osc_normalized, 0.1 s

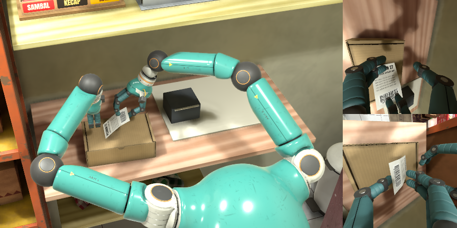R 544 207 1038, 4 52 -86, 15 84 52, 27, tips 0 -23 145, 12 21 146, -12 21 146. L 573 313 1037, 45 -6 -89, 88 -11 46, 58, tips 0 38 146, 12 -37 146, -12 -37 147. Base. Camera -741 518 2194, 70 -27 -66, -34 -94 2

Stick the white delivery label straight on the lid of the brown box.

[0.004, 0.017, -0.002, 0.000, 0.000, 0.000, 0.57, 0.000, 0.000, 0.000, 0.000, 0.000, 0.000, 0.000, 0.000, 0.000, 0.000, 0.000, 0.000, 0.000, 0.000, 0.000, 0.07, 0.000, 0.000, 0.000, 0.000, 0.000, 0.000, 0.000, 0.000, 0.000, 0.000, 0.000, 0.000]
